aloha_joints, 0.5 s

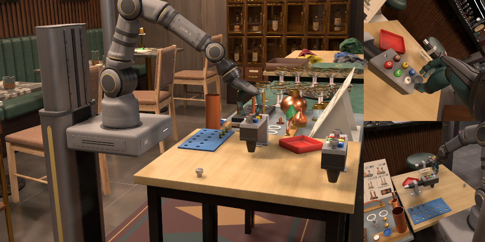R joints 10 10 13 115 -14 19 15, 515 17 146, -1 -1 -100, 100 -3 -1, 26, tips 13 20 105, 20 59 105, 5 58 105. Torso joints 519. Base. Camera 857 -1341 488, -38 89 -25, 92 38 -3
[0.182, 0.176, 0.221, 2.012, -0.243, 0.333, 0.255, 0.32, 0.013, 0.020, 0.105, 0.020, 0.059, 0.105, 0.005, 0.058, 0.105, 0.519, 0.000, 0.000, 0.000]

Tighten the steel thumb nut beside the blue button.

[0.863, 0.498, 0.838, 1.748, 0.284, 0.722, -1.231, 0.32, 0.013, 0.019, 0.105, 0.020, 0.059, 0.105, 0.005, 0.059, 0.105, 0.519, 0.000, 0.000, 0.000]
